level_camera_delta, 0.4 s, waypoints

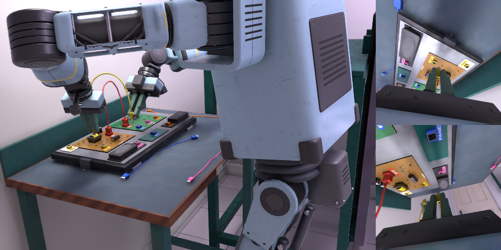R -187 351 1165, -32 72 -62, 89 0 -46, 11. L -303 372 1093, 7 94 35, -98 0 19, 11. Base. Camera 1307, -1 32 95, 100 4 0

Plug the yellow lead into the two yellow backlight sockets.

R457502452500500500489 L470501507538526489490 B500500500
